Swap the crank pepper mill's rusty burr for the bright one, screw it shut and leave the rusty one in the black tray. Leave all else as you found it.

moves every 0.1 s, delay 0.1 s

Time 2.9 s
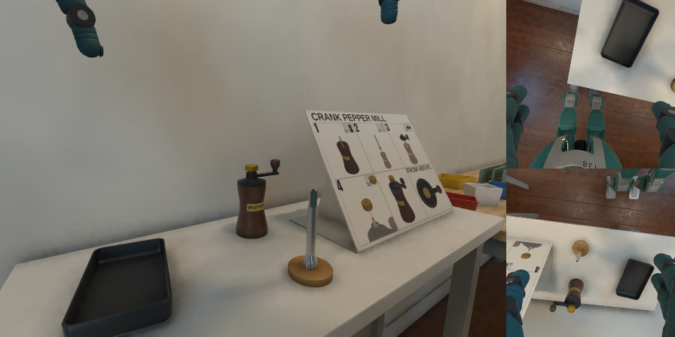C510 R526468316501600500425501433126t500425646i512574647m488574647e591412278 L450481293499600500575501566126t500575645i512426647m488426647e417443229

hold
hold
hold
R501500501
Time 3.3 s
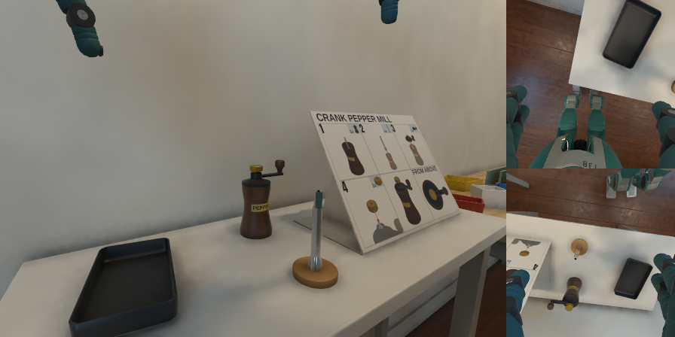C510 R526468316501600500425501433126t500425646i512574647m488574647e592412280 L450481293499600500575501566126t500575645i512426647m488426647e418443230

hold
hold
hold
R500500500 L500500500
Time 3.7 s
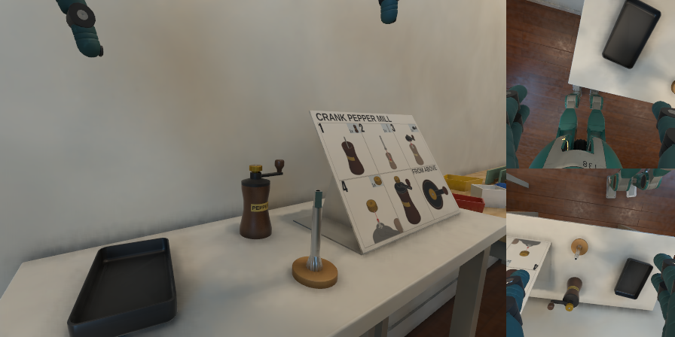C510 R526468316501600500425501433126t500425646i512574647m488574647e591412279 L450481293499600500575501566126t500575645i512426647m488426647e418443229

R502500502
R504499503500501501500
R507498505500502502500
R510498508501503503500
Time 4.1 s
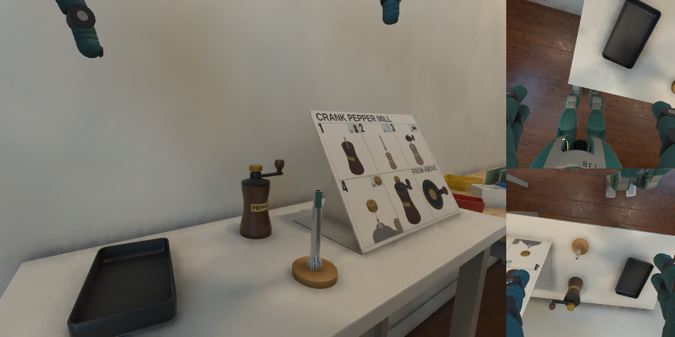C510 R527468317500600500425500434126t500425646i512574647m488574647e592412280 L450481293499600500575501566126t500575645i512426647m488426647e418443229

R512498511501504504500
R514498512500504505500
R517500513500505505500
R518502515500505505500
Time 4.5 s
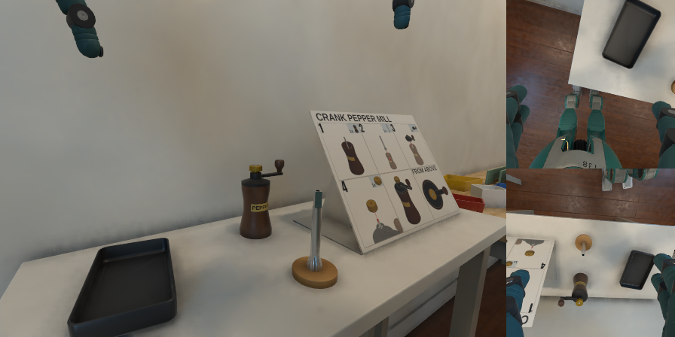C510 R533467321493600501421495439126t500425646i512574647m488574647e599416281 L450481293499600500575501566126t500575645i512426647m488426647e418443229

R518503516499505506500
R517506516499505506500e519519507
R516510516499504506500e519523510
R514513516498503505500e517524513
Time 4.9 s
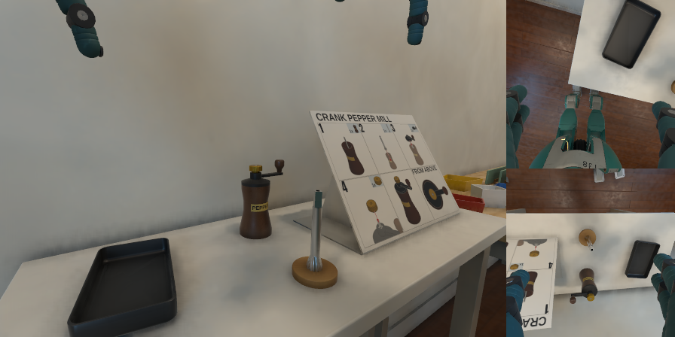C510 R540469328484599501418487445126t500425646i512574647m488574647e607423283 L450481293499600500575501566126t500575645i512426647m488426647e418443229

R511515516497503505500e514525515
R508518515496502504500e511526517
R503521514496500503500e507526520
R497521513497499503500e504525521
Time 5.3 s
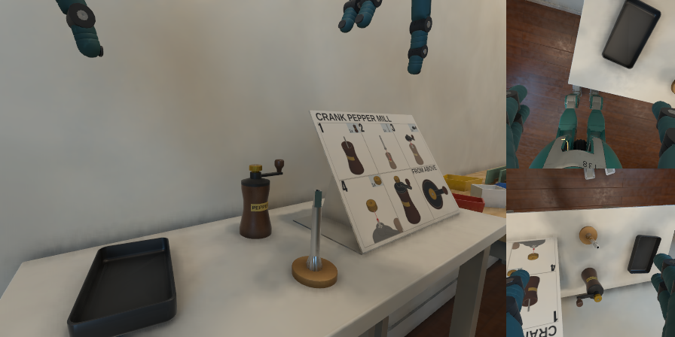C510 R544476335476597496417478448126t500425646i512574647m488574647e613434289 L450481293499600500575501566126t500575645i512426647m488426647e418443229

R493522512497498502500e500524523
R488523510497497500500e494522524
R484521509497496499500e490519524
R481520507498495498500e487516524
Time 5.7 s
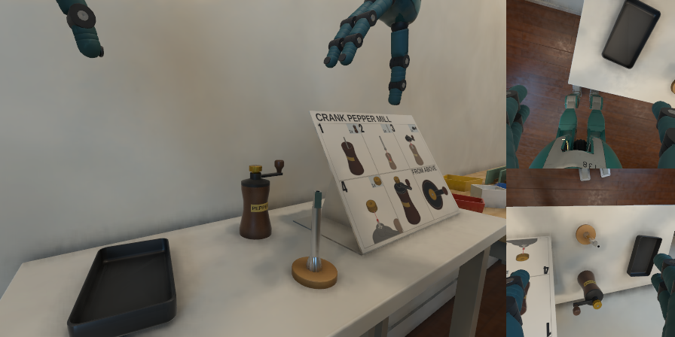C510 R540486340475596490420473447126t500425646i512574647m488574647e613445299 L450481293499600500575501566126t500575645i512426647m488426647e418443229

R480516505500494498500
R479515504500494497500
R479513504501494495500e480505519
R478510503503494495500e478499517
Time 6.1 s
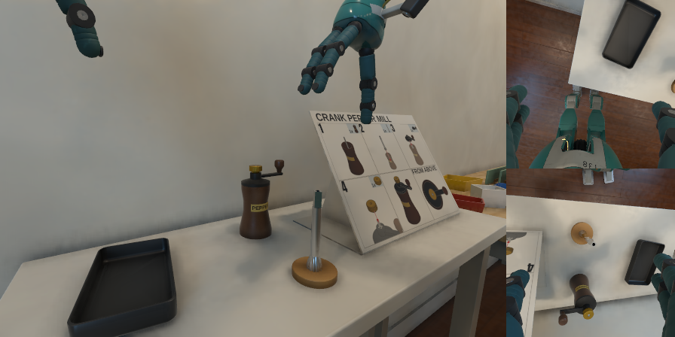C510 R532493342479597487424476440126t500425646i512574647m488574647e607451309 L450481293499600500575501566126t500575645i512426647m488426647e418443229

R478507502504493494500e477496515
R481506501504494494500e479495512
R484503501504495495500e481494509
R486502502504496495500e481494508
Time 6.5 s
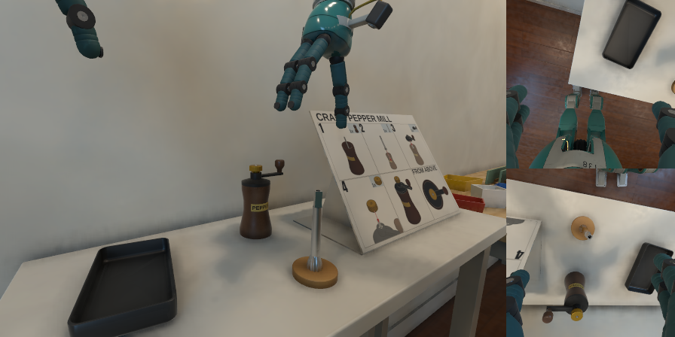C510 R524496343489599491428485432126t500425646i512574647m488574647e598450316 L450481293499600500575501566126t500575645i512426647m488426647e418443229

R488501502504496495500e483494508
R490499502505496495500e486491505
R491498501504497496500e489491503
R493499501503498497500e490493503
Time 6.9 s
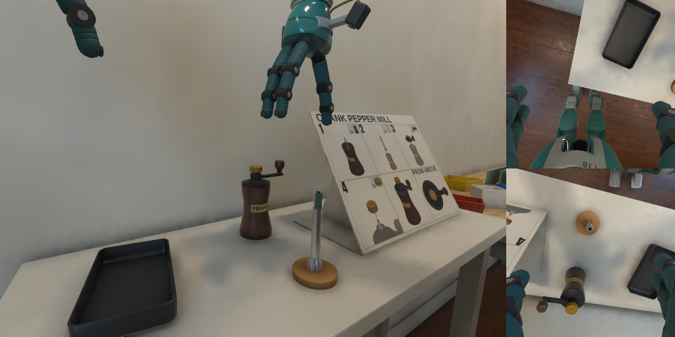C510 R519497344497600497432495427126t500425646i512574647m488574647e590447319 L450482293499600500575501566126t500575645i512426647m488426647e418443229

R496500501503499498500e493496502
R497499501502499499500e496497501
R499499500501499499500
hold
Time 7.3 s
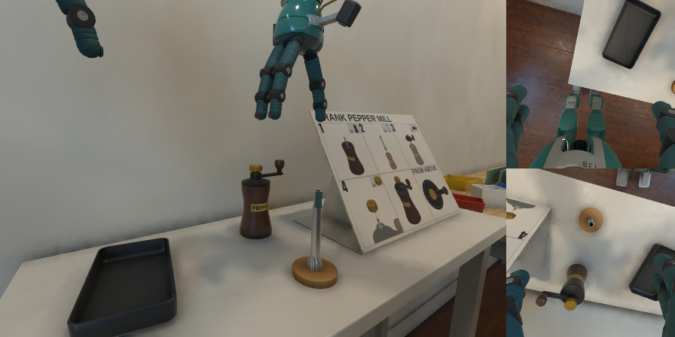C510 R517496344500600500433500426126t500425646i512574647m488574647e587445320 L450481293499600500575501566126t500575645i512426647m488426647e418443229

hold
hold
R494500511t500507500i500493500m500493500 L506509497495490494500t500492500i500508500m500508500e501498499
R488499525t500512500i500488500m500488500 L513519493491479488500t500488500i500512500m500512500e498504500
R481500538t500511500i500489500m500489500 L516526492489472485500t500489500i500511500m500511500e491515500
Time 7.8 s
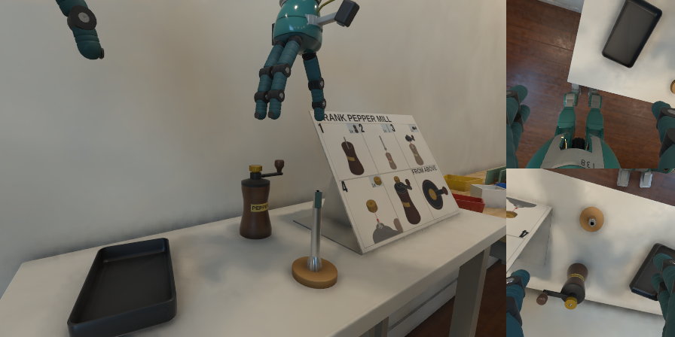C510 R516496346500600500433500426126t500427646i512572647m488572647e585444320 L451483292503600497571500571126t500573646i512428647m488428647e418443229

R476503547t500509499i500490499m500490499 L517530491489469482500t500491500i500511500m500511500
R474508549500501501500t500507500i500489500m500489500 L517531492491468480500t500493500i500511500m500511500
R477513545t500506500i500489500m500489500 L517530493493468479500t500494500i500511500m500511500e472536483
R483522534501500500500t500506500i500488500m500488500 L517530494496469479500t500494500i500504500m500504500
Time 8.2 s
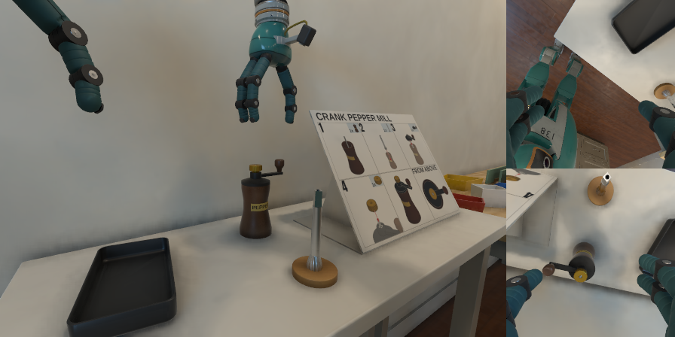C510 R507497365500600499433499426099t500441646i512556647m488556647e570446326 L460495289532594490533499594098t500559646i512444647m488444647e411452227

R489527522t500506500i500489500m500489500 L517530495498470480500t500494500i500504500m500504500
R495523511t500507500i500489500m500489500 L516529497501471481500t500497500i500500499m500500499
R498516505t500508500i500488500m500488500 L515528500503472481500t500496501i500508500m500508500
R500508501t500509500i500488500m500488500 L514527502505474482500t500500499i500502500m500502500
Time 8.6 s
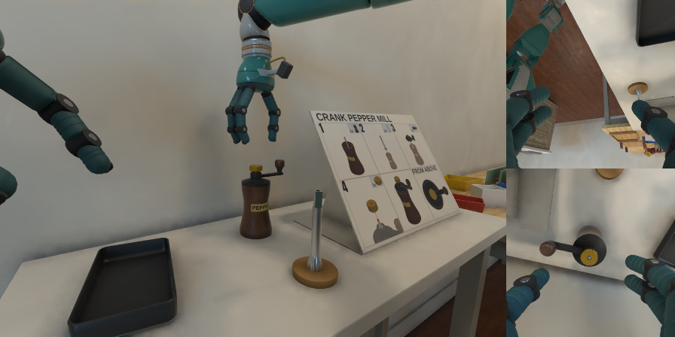C510 R502507376500600499433500426078t500448646i512543647m488543647e559451329 L468508287559580508487500599086t500553646i512450647m488450647e399467216

Rt500509500i500494500m500494500 L514526503506475484500t500498499
Rt500509500i500495500m500495500 L515524504508475486500t500488499i500509500m500509500
Rt500511500i500496500m500496500 L514522506508477487500t500498500i500499500m500499500
Rt500500499i500498500m500498500 L511517505507482490500
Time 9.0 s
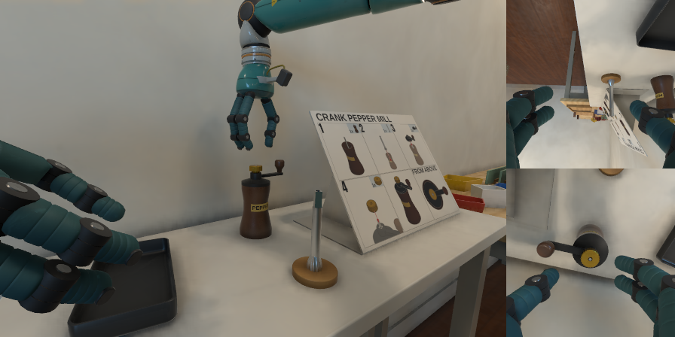C510 R502509376500600500433500426057t500459646i512533647m488533647e559452329 L475519289568562539450500587077t500548645i512454647m488454647e393478205

Rt500508498i500491498m500491498 L509512504506487493500t500504500e499499499
Rt500504500i500499500m500499500 L508509503505490494500e500510499
L509509503504491495500
Rt500503500i500499500m500499500 L510510506505490495500
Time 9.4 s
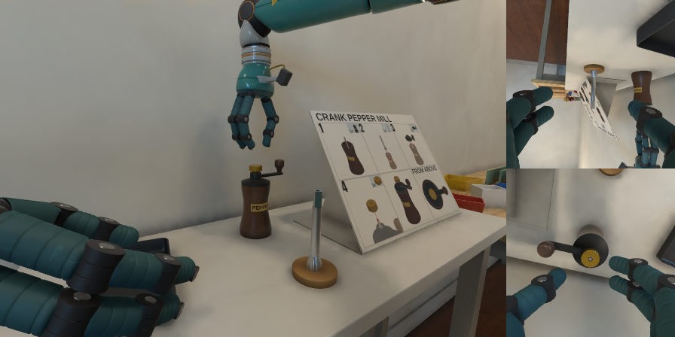C510 R502509376500600500433500426043t500467645i512527646m488527646e559452329 L479525292564549559432500574080t500549646i512452647m488452647e392480203

Rt500502500i500501500m500501500 L512515511505489495500
Ri500501500m500501500 L510513512504492497500
L506508509502496499500
L503504505
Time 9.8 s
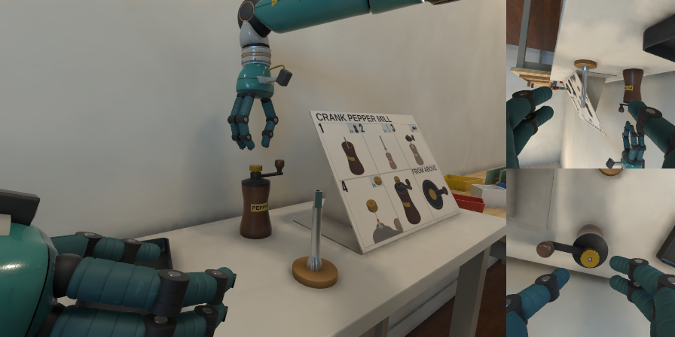C510 R502509376500600500433500426042t500469645i512528646m488528646e559452329 L483530296559541570423500564080t500549646i512452647m488452647e397504202

hold
hold
R499502500i500499500m500499500
R500511500t500509500i500491500m500491500
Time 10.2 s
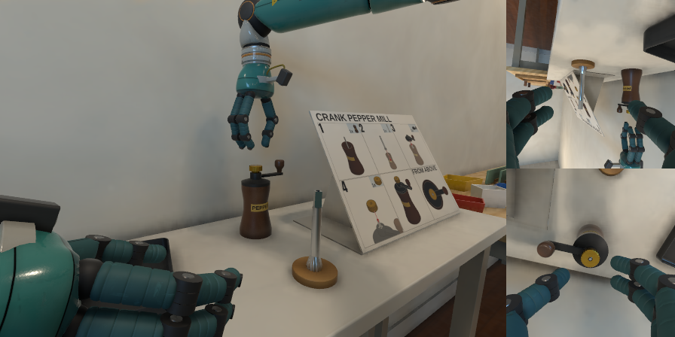C510 R502509376500600500433500426043t500469645i512529647m488529647e559452329 L484531297558541571423500563080t500549646i512452647m488452647e398507202

R500520501t500512500i500488500m500488500
R501522502t500512500i500489500m500489500
R500520501t500503499i500497499m500497499
R500517501t500508497i500493498m500493498
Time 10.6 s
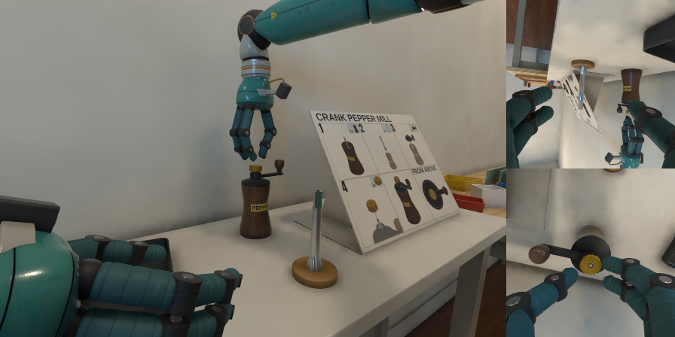C510 R502516376500600500433500426022t500480645i512519647m488519647e560455330 L484531297558541571423500563080t500549646i512452647m488452647e398507202

R500513500t500502500i500498500m500498500
R500507500t500504499i500496499m500496499
hold
Rt500507498i500495499
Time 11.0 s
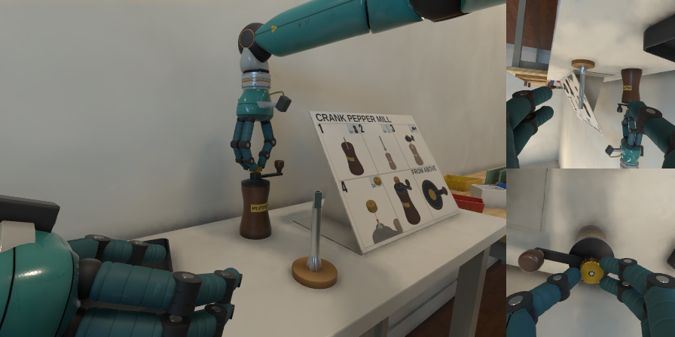C510 R502521377500600500433500426019t500481645i512517646m488517646e560457330 L484531297558541571423500563080t500549646i512452647m488452647e398507203

Ri500495499
Rt500508498i500494499m500496499
Rt500509497i500493498m500495499
hold
R500500500t500510496i500492497m500493498
R500492500
R500484499t500512496i500491497m500492497e500490497
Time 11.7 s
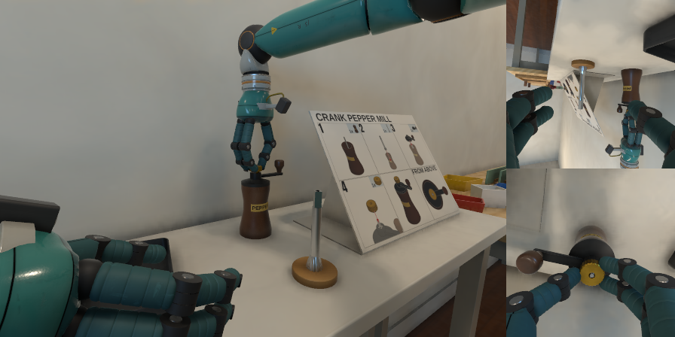C510 R502521377500600500433500426018t500482645i512517646m488516646e560457330 L484531297558541571423500563080t500549646i512452647m488452647e398507202

R499477495
R499476488t500514495i500489497m500490497
R498480472500501500500
R498485458500502500500t500515494i500487495m500489496
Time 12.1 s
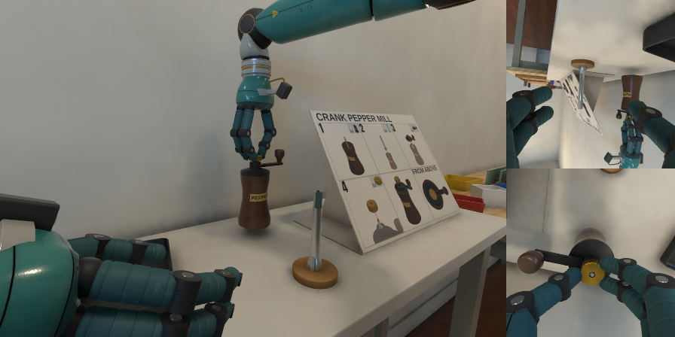C510 R502514374500600500433500426017t500482645i512517647m488516646e561453329 L484531297558541571423500563080t500549646i512452647m488452647e398507202

R497490451500502500500
R497494448500502500500t500513495i500488495m500490496
R497497447t500512495i500490496
R497499447499502500500m500491496
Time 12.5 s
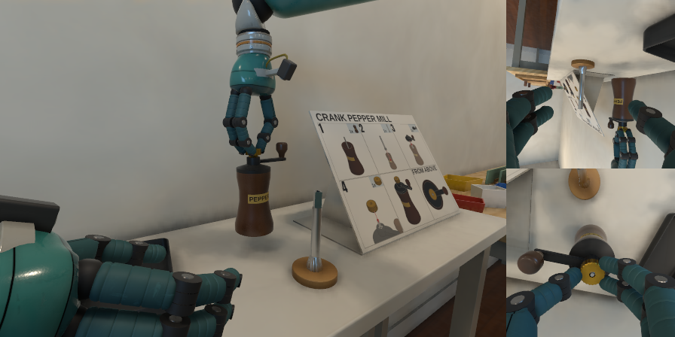C510 R500510354500600501431500428017t500482645i512517647m488516647e570448326 L484531297558541571423500563080t500549646i512452647m488452647e398507202

R496500447499502500500m500491497
R496502447499502500500
R496505449e498493498
R497508452500502500500
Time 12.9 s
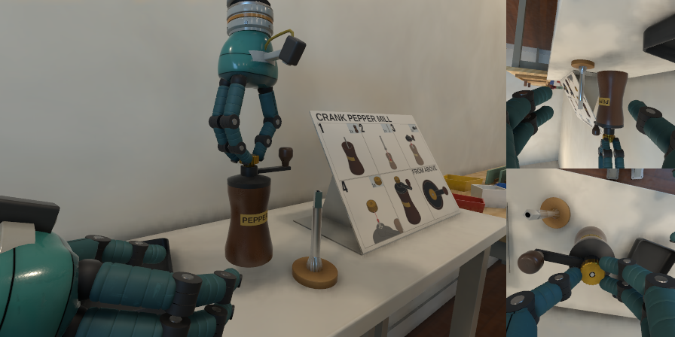C510 R499511330499600500429500430017t500482645i512517647m488517647e573446325 L484531297558541571423500563080t500549646i512452647m488452647e398507202

R498511464
R498513478
R499514491
R500513498
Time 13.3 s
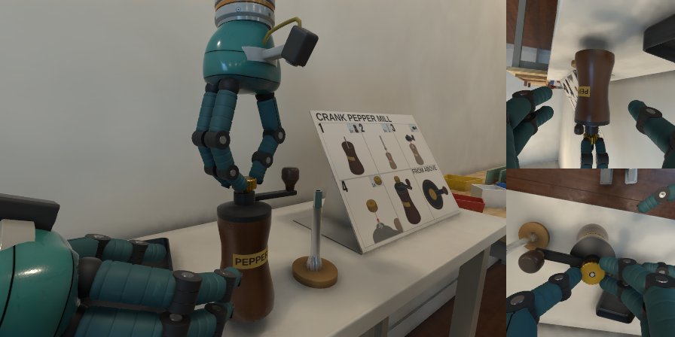C510 R498515315499600501428500431017t500482645i512517647m488517647e571445325 L484531297558541571423500563080t500549646i512452647m488452647e398507202

R500511500
R500509500
R500505500
hold
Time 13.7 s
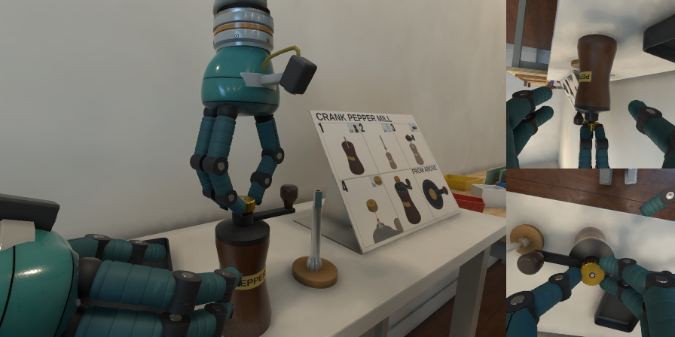C510 R497521314499600500428500431017t500482645i512517646m488516647e570447326 L484531297558541571423500563080t500549646i512452647m488452647e398507202

hold
Rt500514494i500489496m500490496
Rt500515494i500488496m500489496 L501500502t500495500i500504500m500504500
L504502509t500494500i500505500m500505500
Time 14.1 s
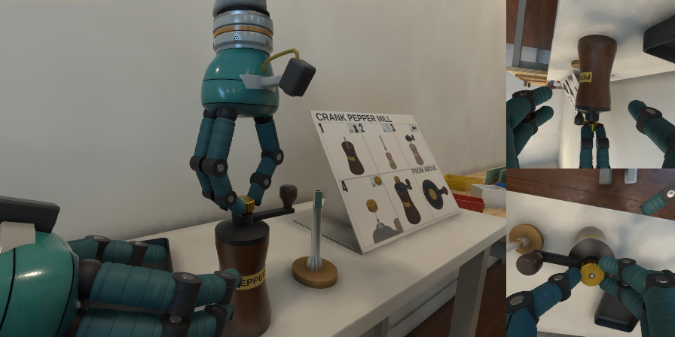C510 R497521314499600500428499431017t500482645i512516646m488516646e570447326 L484531297558541571423500563080t500549646i512452647m488452647e398507202

Rt500516493i500488495m500489496 L509505517
L513508522i500505500m500505500e513506521
L514509523t500496500i500505500m500505500e515506522
L514509521t500496500i500505500m500505500e516507520
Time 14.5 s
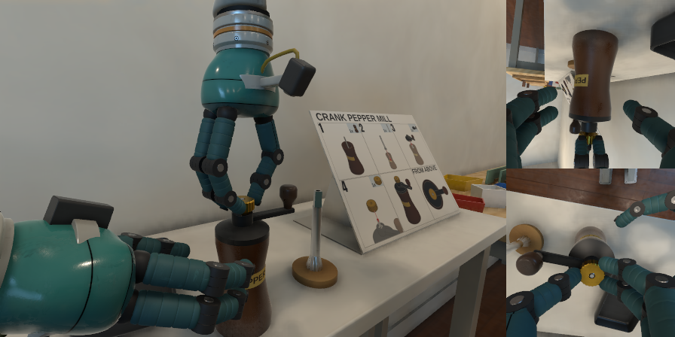C510 R497521314499600500428500431017t500482645i512516646m488516646e570447326 L488534305558541571423500563068t500543646i512458647m488458647e402509209

L514510519t500496500i500505500m500505500e516508518
L513509517t500495500i500505500m500505500e515507515
L511507514t500495500i500505500m500505500e512506512
L506504507t500495500i500505500m500505500e507503507
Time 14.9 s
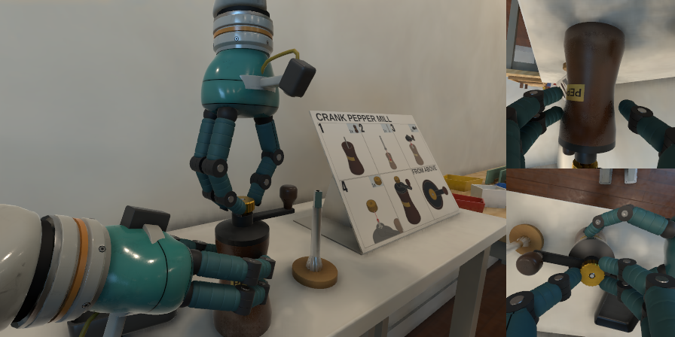C510 R497521314499600500428500431017t500482645i512516646m488516646e570447326 L494538313558541571423500563057t500538646i512464647m488463647e409512217

L502502502t500495500i500505500m500500499e502502502
Lt500495500i500505500m500499500e500501500
Lt500500499i500501500
Lt500489497i500509498m500511498
L500500500t500476493i500519495m500520496
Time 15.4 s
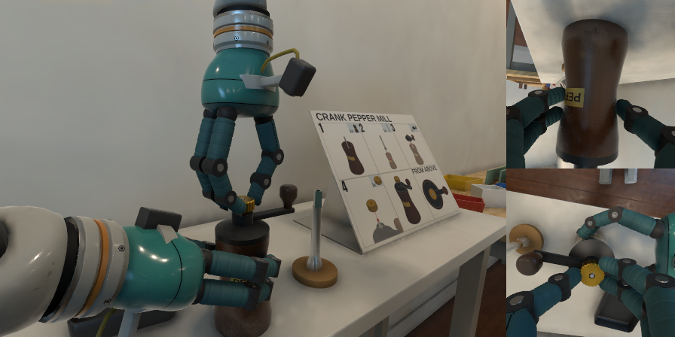C510 R497521314499600500428500431017t500482645i512516646m488516646e570447326 L495538314558541571423500563052t500534646i512467647m488463647e410512218

L500501500t500467488i500526492m500526493
hold
Lt500468488i500526492m500526493
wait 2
R501502499500476499500
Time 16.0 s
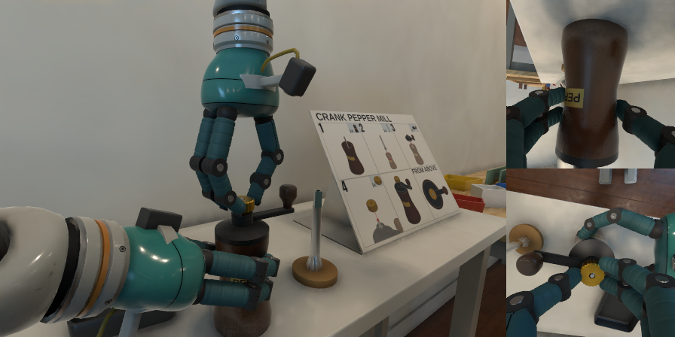C510 R497521314499600500428499431017t500482645i512516646m488516646e570447326 L495539314558541571423500563047t500532645i512469646m488466646e410512218

R501502500500451499500e499503501
R501502500500441499500
R501502499500440499500
R501502499500441499500e499504501
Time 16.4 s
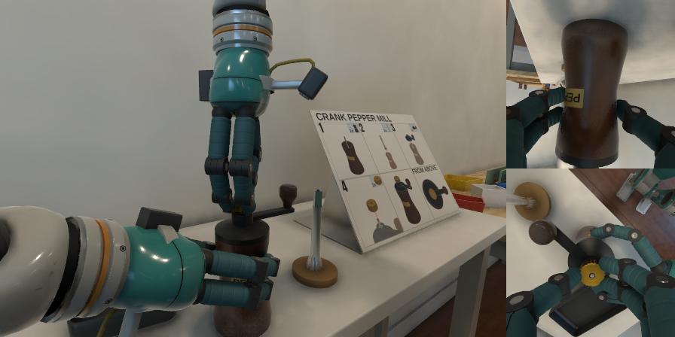C510 R497521314499600500488500401017t500482645i512517646m488516646e570448327 L495539314558541571423500563047t500532645i512469646m488466646e410512218

R501502499500441498500 L499501500
R501502499500440498500
R501502499499440499500e499503501
R501502499499440499500
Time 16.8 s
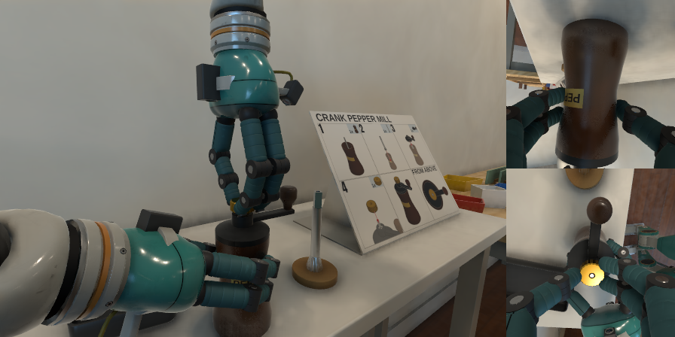C510 R497521314500600500569500427017t500482645i512516646m488516646e569450327 L495539314558541571423500563047t500531645i512469646m488466646e411512218

R502502498500440499500
R502502498500440499500
R502502499500440499500e500503501 L499501499
R502502499500441499500
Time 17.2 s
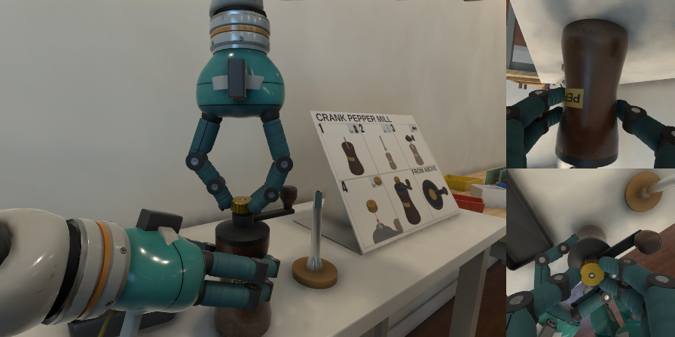C510 R497521314500600500600500508017t500482645i512516646m488516646e569452328 L495539314558541571423500563047t500531645i512469646m488466646e411512218

R502502499499441499500
R502502499499440499500e501504501
R502502499500440499500
R502502499500440499500
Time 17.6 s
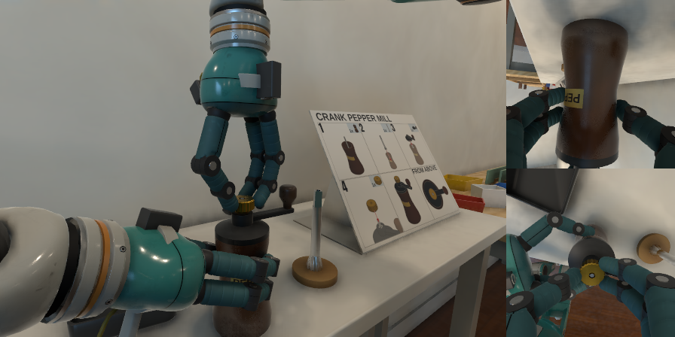C510 R497521314500600500557500582017t500482645i512517646m488516646e569453328 L495539314558541571422500563047t500531645i512469646m488466646e410513218

R502502499500440499500e502504501
R502502499499440499500
R502502499499440499500e502504501
R502502500499440499500
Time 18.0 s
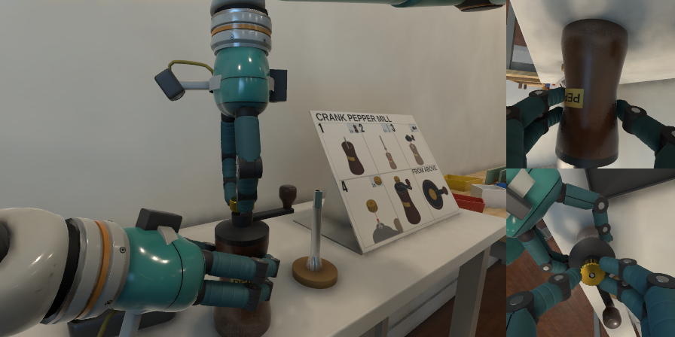C510 R497521314500600501472499596017t500483645i512517646m488516646e570454329 L495539314558541571422500563047t500531645i512469646m488466646e410513218

R502502500500440499500e502502500
R502502500500441499500
R502502499499445499500
R501502500499465499500
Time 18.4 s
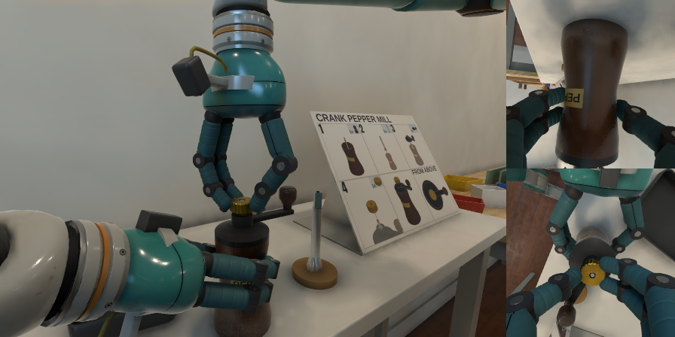C510 R497521314499600501408499540017t500483644i512517646m488516646e570456329 L495539314558541571422500563047t500531645i512469646m488466646e411513218

R501502500
hold
hold
R501504499500498499500t500508497i500493498m500494498
R501504499500497499500t500499500i500499500m500499500
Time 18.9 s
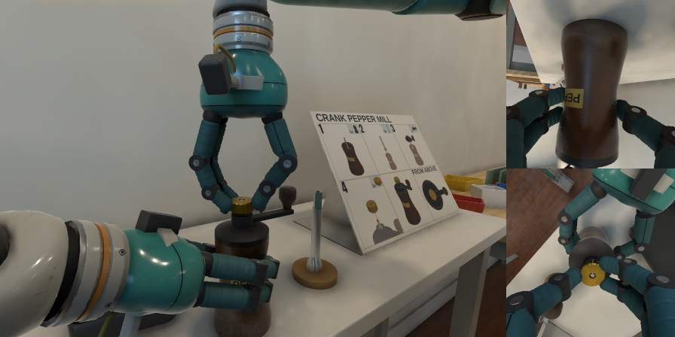C510 R497521314499600500402499520017t500483644i512517646m488516646e570457329 L495539314558541571422500563047t500531645i512469646m488466646e411513218

R501503499499499499500t500498500i500501500m500501500
R501503499499506500500t500497500i500503500m500503500
R501502499500527500500t500497500i500504500m500503500e500496499
R501501499500548500500t500496500i500505500m500505500
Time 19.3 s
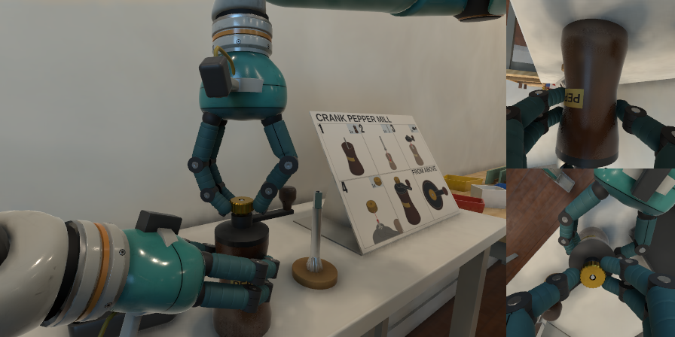C510 R497522314500600500402500521022t500480645i512519646m488519646e570457329 L495539314558541571422500563047t500531645i512469646m488466646e411513218

R500500499500557500500t500496501m500504500
R500500500500559500500m500503500e499495499
R499500500500559500500
R499499500500559500500t500499500i500501500
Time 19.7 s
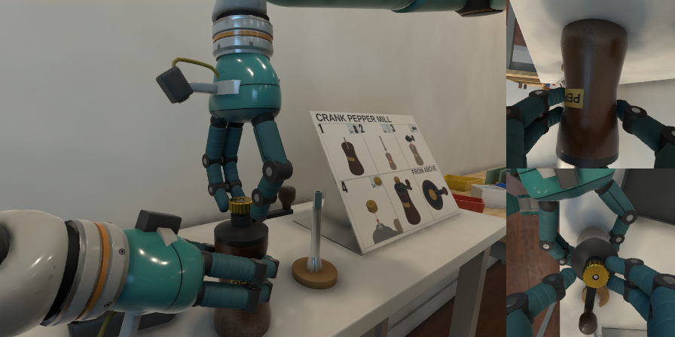C510 R498522313500600500446500584031t500476645i512524646m488524647e570455329 L495539314558541571422501563047t500532645i512469646m488467646e410512218

R499500500501559500500t500499500
R499500500501558500500e499495499
R499500500500559501500
R500500500500559501500
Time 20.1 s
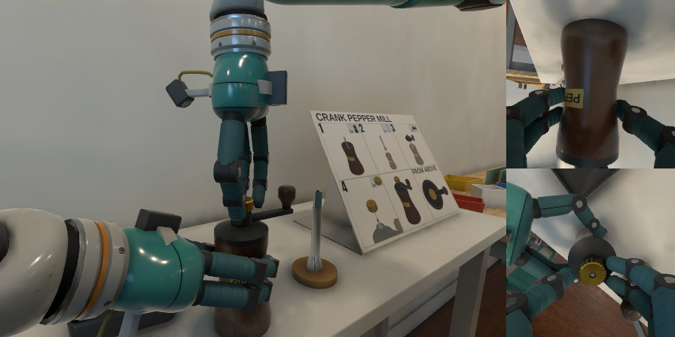C510 R497522313501600500531500595033t500475645i512524646m488525647e569454328 L495539314558541571422501563047t500532645i512469646m488467646e410512218

R500501500500559500500e499496499
R499500501500559500500
R499499501500559500500
R500500500500559500500
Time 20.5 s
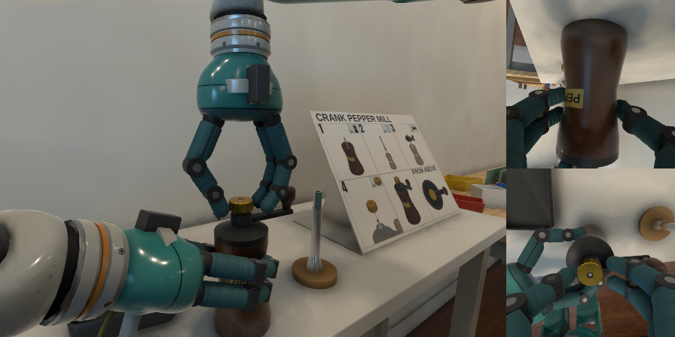C510 R497522314500600500594500535033t500475645i512524646m488525647e569452328 L495539314558541571422501563047t500532645i512469646m488467646e410512218

R500500500501559500500e500495499
R500500500501558500500
R500500500500559500500
R500500501500559501500e501495498
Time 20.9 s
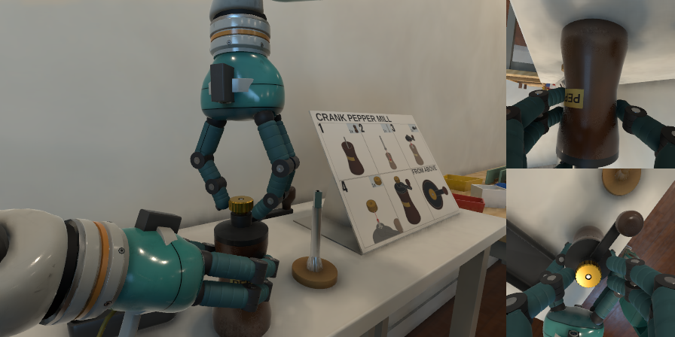C510 R497522314500600500587500450033t500475645i512524646m488525647e569451328 L495539314558541571422501563047t500532645i512469646m488467646e410512218

R501500501500559501500
R501500500500559500500
R500501499500558500500e499495499
R500500500500559500500
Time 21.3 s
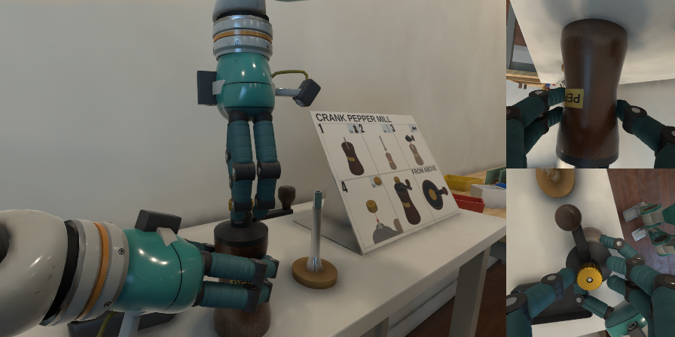C510 R497522314500600500516500401033t500475645i512524646m488525647e570449327 L495539314558541571422501563047t500532645i512469646m488467646e410512218

R501500500500559500500
R501499500500555500500
R500500500500534500500
R500500500500512500500
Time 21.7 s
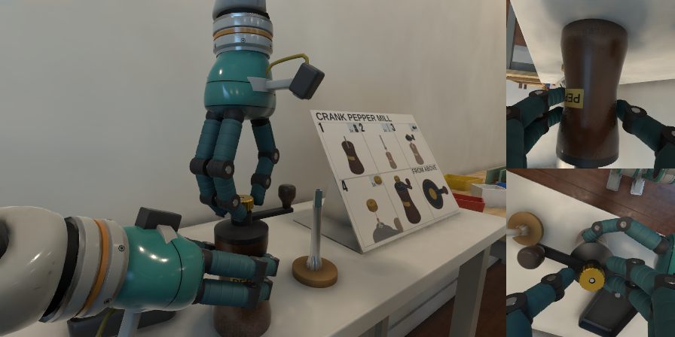C510 R498521314500600500435500424033t500475645i512524646m488525647e569447326 L495539314558541571422501563047t500532645i512469646m488467646e410512218

hold
hold
Rt500504500i500497500m500496500
Rt500505500i500496500m500495500
Rt500505500i500496500m500495500
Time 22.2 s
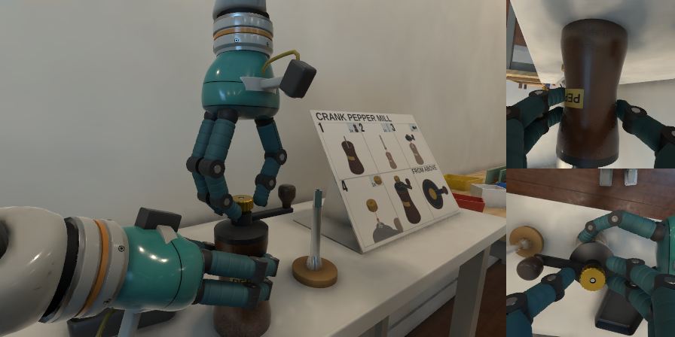C510 R498521314500600500428500431031t500476645i512524646m488524647e569447326 L495539314558541571422501563047t500532645i512469646m488467646e410512218

Rt500505500i500496500m500495500
Rt500504500i500496500m500495500
Rt500499500i500496500m500500499
Rt500503499i500499500m500497499
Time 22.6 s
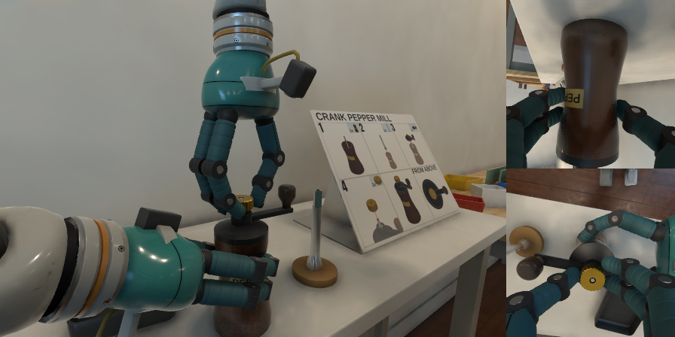C510 R498521314500600500428500431021t500481646i512519646m488520647e569447326 L495539314558541571422501563047t500532645i512469646m488467646e410512218

Rt500510496i500495498m500492497
Rt500516494i500491497m500487496
Rt500517493i500490496m500485495
R499500500500496500500t500513495i500493498m500486496
R499500500500476500500t500510496i500496498m500488496e499497499
